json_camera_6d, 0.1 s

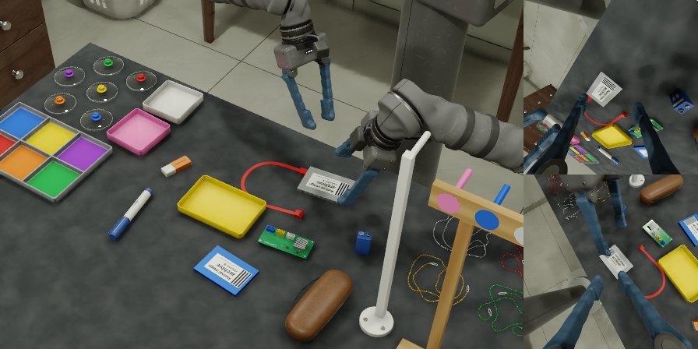R 111 -113 1651, 25 89 39, -82 41 -41, 30. L 163 1 1611, -33 45 83, 1 88 -47, 90. Camera 1229, 0 -70 -71
{"right": {"position": [0.111, -0.113, 1.651], "rotation": [0.523, 0.214, -0.825, -0.816, 0.405, -0.412], "gripper": 0.030}, "left": {"position": [0.163, 0.001, 1.611], "rotation": [0.946, 0.145, 0.291, 0.009, 0.883, -0.470], "gripper": 0.090}}

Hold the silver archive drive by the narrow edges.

{"right": {"position": [0.111, -0.113, 1.651], "rotation": [0.522, 0.213, -0.826, -0.816, 0.405, -0.412], "gripper": 0.030}, "left": {"position": [0.153, -0.004, 1.632], "rotation": [0.938, 0.304, 0.166, -0.165, 0.813, -0.558], "gripper": 0.090}}
